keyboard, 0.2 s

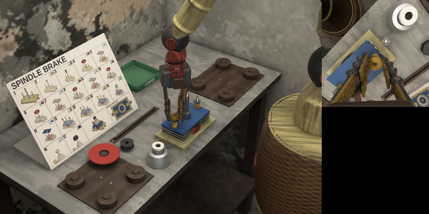R 38 964 1301, 0 100 0, -98 0 -21, 27. Base. Camera 1072, 0 58 81, 100 1 0

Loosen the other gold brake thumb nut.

> q25 z16
